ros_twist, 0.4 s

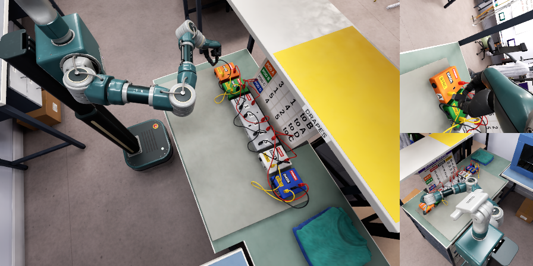R 603 -49 975, 12 -42 -90, 94 35 -3, 4, tips 17 34 125, 17 60 126, 7 45 63, -10 43 56, -22 42 51. Base. Camera 325 -691 1723, 9 37 -92, 94 -35 -5

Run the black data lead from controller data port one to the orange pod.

twist: {linear: {x: 0.154, y: -0.002, z: -0.051}, angular: {x: -0.59, y: -0.21, z: -0.59}}
gripper: {position: 0.000}
thumb: {thumb_x: 0.000, thumb_y: 0.000, thumb_z: 0.000}
index: {index_x: 0.000, index_y: 0.000, index_z: 0.000}
middle: {middle_x: 0.000, middle_y: 0.000, middle_z: 0.000}
ring: {ring_x: 0.000, ring_y: 0.000, ring_z: 0.000}
little: {little_x: 0.000, little_y: 0.000, little_z: 0.000}
cmd_vel: {linear: {x: 0.000, y: 0.000}, angular: {z: 0.000}}
